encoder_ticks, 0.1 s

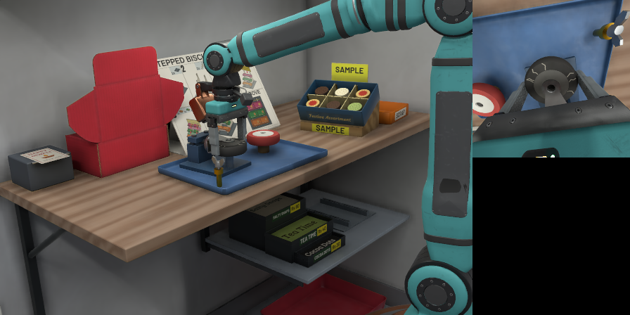R joints -36 -4 111 0 73 10, 503 315 70, 0 0 -100, -43 90 0, 93. Camera -773 844 474, 88 -38 -30, -41 -91 -4
1644,2003,3315,2047,2874,2159,93

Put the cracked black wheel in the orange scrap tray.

1642,1997,3321,2047,2875,2161,83
